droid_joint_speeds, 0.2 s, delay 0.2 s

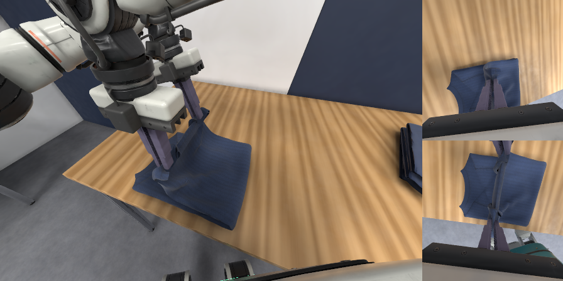R joints 134 -2 -109 89 -43 77 104, 352 65 155, -1 -2 -100, -46 -89 2, 8. L joints 102 8 -84 56 -67 95 25, 522 -18 154, -14 -29 -95, -43 -84 33, 7. Torso joints 238. Base. Head -8 45. Camera 150 -11 409, 70 -10 -71, -14 -99 0

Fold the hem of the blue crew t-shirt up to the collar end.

[0.21, 0.39, 0.12, 0.32, 0.07, 0.08, 0.03, 0.96, 0.14, -0.26, 0.09, -0.22, 0.10, 0.10, 0.12, 0.96, 0.000, 0.000, 0.000, 0.00, 0.00, 0.00]
